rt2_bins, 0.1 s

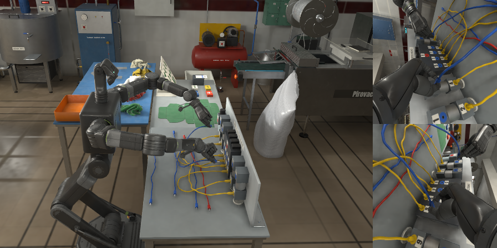R 614 -102 133, 63 -7 -77, 10 100 0, 1, tips 18 36 124, 16 58 126, 6 45 62, -10 43 55, -22 42 51. L 615 191 195, 63 5 -78, -8 100 0, 1, tips 16 -36 124, 16 -59 126, 7 -45 63, -10 -43 56, -22 -42 51. Base. Camera 359 -1601 1181, 6 88 -48, 100 -5 3

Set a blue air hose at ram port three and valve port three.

0 136 130 124 127 129 132 255 127 123 131 127 134 131 128 128 128 128 128 128 128 128 128 136 126 125 128 128 124 255 128 134 131 127 122 131 128 128 128 128 128 128 128 128 128 128 128 128
